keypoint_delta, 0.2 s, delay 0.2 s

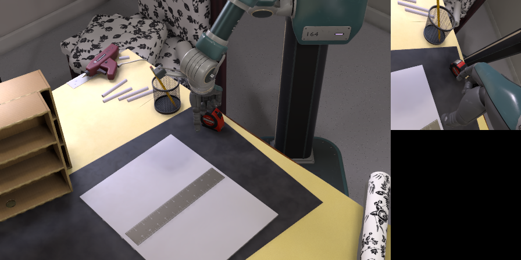R -20 1088 1128, -2 96 -28, 15 27 95, 54, tips 15 0 124, 15 94 125, 7 43 74, -10 40 66, -22 40 59. Camera 1209, -2 71 71, 100 3 0

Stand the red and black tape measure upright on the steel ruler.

R514505577504499503541494483t500500500i500500500m500501499r500500499l500500499
